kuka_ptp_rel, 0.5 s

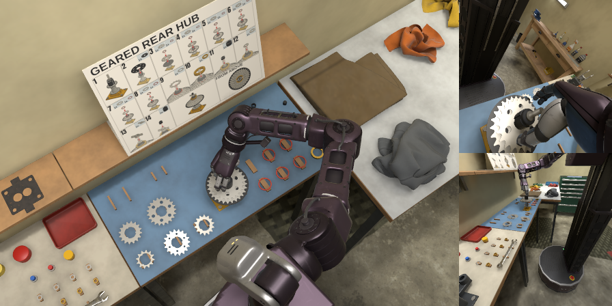R joints 46 60 -64 96 107 -73 -86, 389 -211 948, -1 2 -100, -33 94 2, 64, tips 13 1 105, 20 78 106, 5 77 105, -8 33 56, -18 33 49. Torso joints 785. Base. Camera 14 114 2256, 30 -26 -92, -67 -74 -1

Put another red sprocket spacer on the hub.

PTP_REL {A1 -5.22, A2 9.13, A3 2.11, A4 1.13, A5 4.56, A6 1.54, A7 -7.17}
GRIP(48.8)
SET_thumb({thumb_x 0.1, thumb_y 4.5, thumb_z 0.1})
SET_index({index_x 0.0, index_y -1.4, index_z 0.0})
SET_middle({middle_x 1.0, middle_y -3.6, middle_z 0.0})
SET_ring({ring_x 0.0, ring_y 0.1, ring_z -1.0})
